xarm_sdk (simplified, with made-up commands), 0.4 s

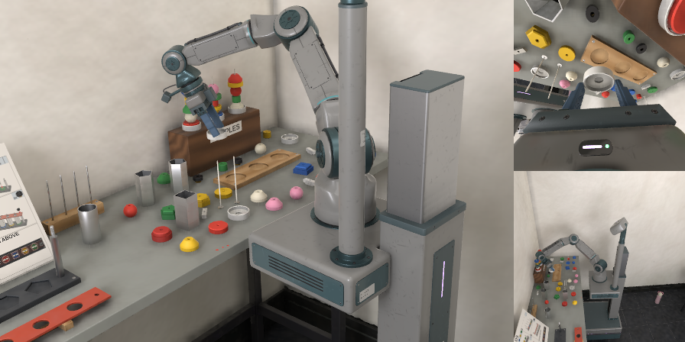R 557 -39 167, -34 -28 -90, 62 -79 1, 57. Base. Camera -842 1127 789, 67 -63 -39, -70 -71 -5
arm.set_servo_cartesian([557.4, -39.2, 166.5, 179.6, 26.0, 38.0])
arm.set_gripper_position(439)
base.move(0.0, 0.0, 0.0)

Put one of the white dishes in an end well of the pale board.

arm.set_servo_cartesian([544.4, -51.3, 136.8, 179.6, 26.0, 37.9])
arm.set_gripper_position(363)
